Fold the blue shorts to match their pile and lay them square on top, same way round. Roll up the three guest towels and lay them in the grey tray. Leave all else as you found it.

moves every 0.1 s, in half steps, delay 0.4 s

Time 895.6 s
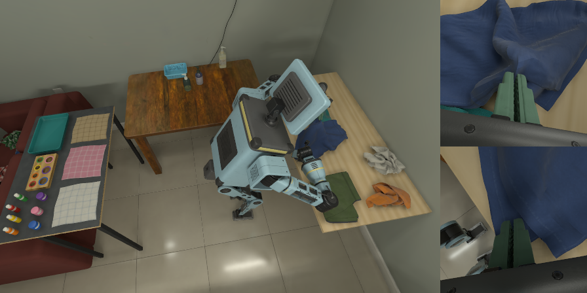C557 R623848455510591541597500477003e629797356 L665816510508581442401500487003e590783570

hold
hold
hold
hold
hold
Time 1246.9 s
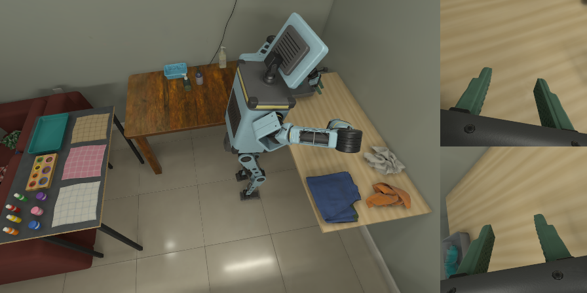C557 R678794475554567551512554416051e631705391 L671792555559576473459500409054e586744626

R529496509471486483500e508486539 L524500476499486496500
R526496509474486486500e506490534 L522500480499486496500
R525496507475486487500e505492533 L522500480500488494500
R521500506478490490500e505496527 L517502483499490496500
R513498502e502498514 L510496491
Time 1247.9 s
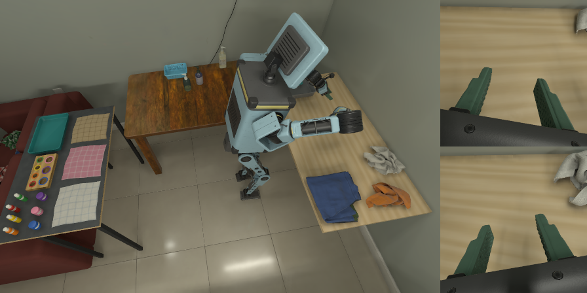C557 R693792479564570532545500411054e635699410 L684792543571570489485499401054e602749613

B502492500
R500500497 B502487500
B503483500
B504480500
B505476501
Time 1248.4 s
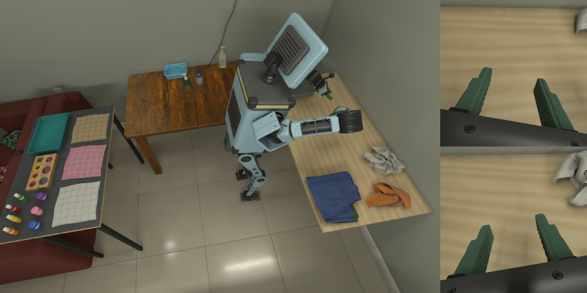C557 R693792478564570532545500411054e636699410 L684792543571570488485499401054e602749613

B506473501
B507470501
B507467500
B507465500
B507465500
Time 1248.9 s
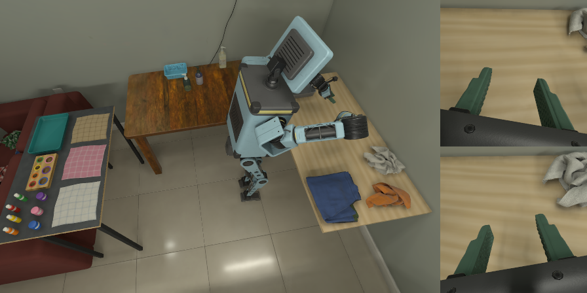C557 R696792469564570532545500411054e639699401 L687792533571570488485499401054e605749603

B508464501
B508463501
B508463501
B507464500
L500500500 B507465500
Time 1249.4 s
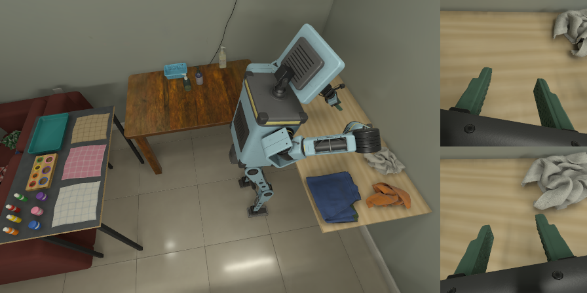C557 R703792451564570532545500411054e646699383 L693792516571570489485499401054e611749586

B507468501
B507470501
B506472500
B505476500
B504479500
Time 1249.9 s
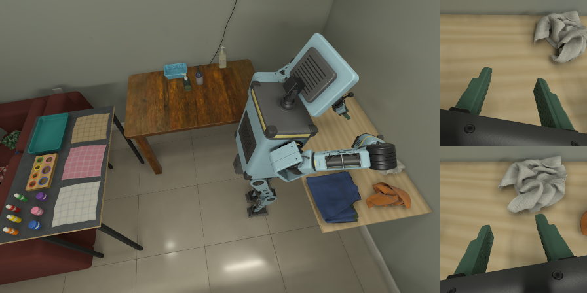C557 R711792431564570533546500411054e654699361 L701792495571570489485499401054e620749564

B503483501
B503487501
B502492500
B501496500
hold
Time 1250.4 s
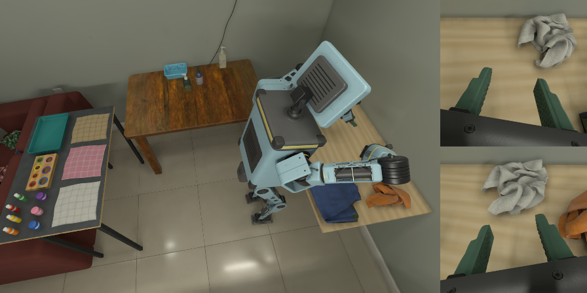C557 R716792419564570533546500411054e658699350 L706792483571570489485499401054e624749553

hold
hold
hold
hold
R500514500500500503500e507512499 L500514500500500503500e500534500
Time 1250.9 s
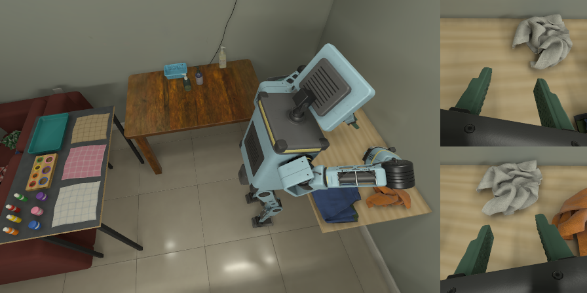C557 R717792415564570533546500411054e660699347 L707792479571570489485499401054e625749549

R499538501e520534493 L499538499e501588499
R499558499500500503500e531554486 L497560500500500503500e503626497
R501554499e528560481 L500556500e503632495
R501542501e524560479 L500546500e502622490
R500534500e518554478 L500536500e504604489
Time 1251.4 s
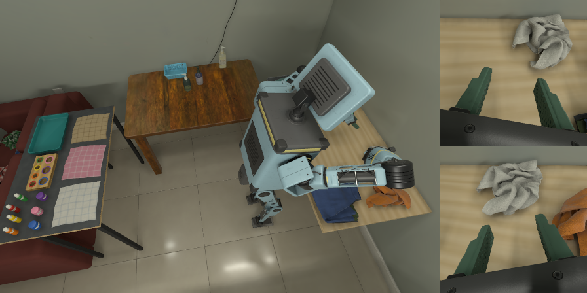C557 R717793415563570533546500411054e661700347 L707793479571570489485499401054e625752549

R500528500500500497500e513550478 L500528500e504594486
R503516500e507544478 L503516500500500497500e507584483
R503502500500500497500e501534477 L503504500500500497500e507566483
Re500516484 L501494499e505534488
R500494500 L500494500
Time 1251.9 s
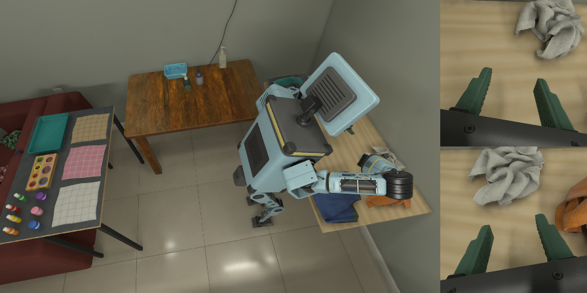C557 R717808415562571533546501411054e668716342 L707808479569571489485499401054e625785547

hold
hold
L507508493500502500504
L516512485501504501507
L521514481501504501500
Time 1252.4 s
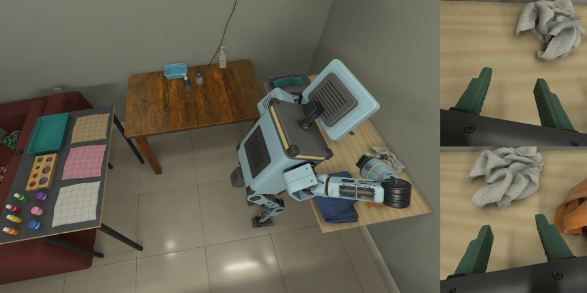C557 R717809415564570533546500411054e669723337 L707809479571570489485499401054e627799544

L522514483501504501503
L522516480501506501500
L524518479500506503503
L525520478501506504500
L527520476503508503504
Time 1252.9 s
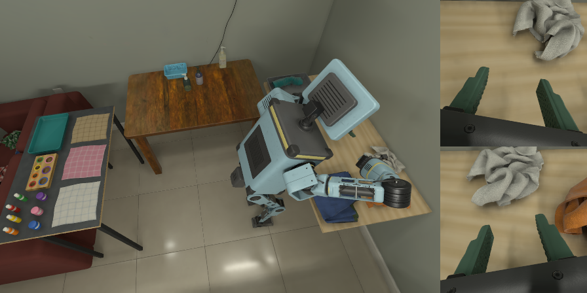C557 R717809415564570533546500411054e669723337 L710811477570570488483500401061e629799542

L528520475501508501500
L527522476500506503504
L526524475500508503500
L526526475503508503504
L527526476503508503500
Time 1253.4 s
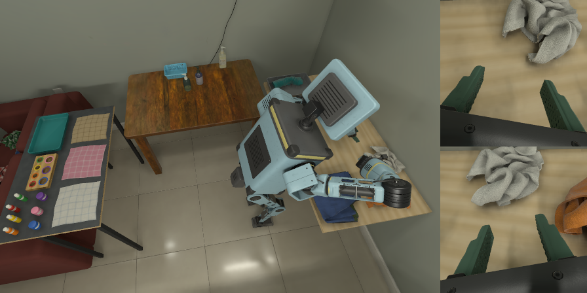C557 R717809415564570533546500411054e669723337 L717816471567572484477500403071e633800536

L528526475500508503500
L527526476500508503500
L524526476501508504500
L523526477503508503500
L521528479501508501500
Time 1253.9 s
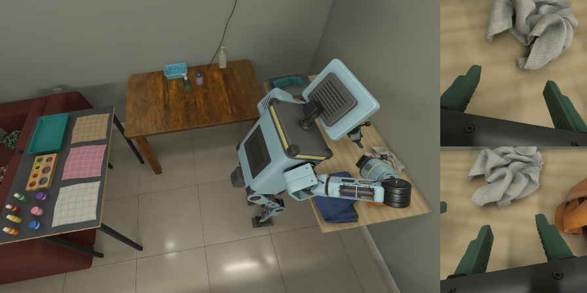C557 R717809415564570533546500411054e669723337 L725823464564575481470501405079e638801529

L518528481500506503500
L518526481500506503500
L518524484501508501500
L515522484503506503500
L514520485501504501500
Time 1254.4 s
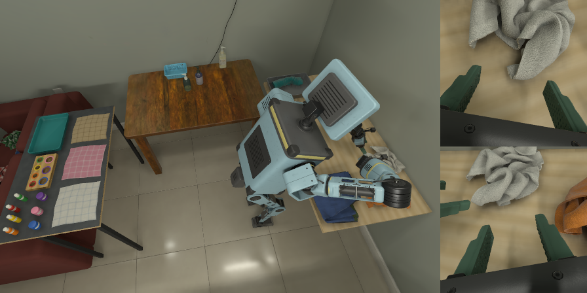C557 R717809415563570533546500411054e669723337 L732830458560577476463501407079e642801522

L511518488501504501500
L506512495
L503502497500502500500
L500500500
hold
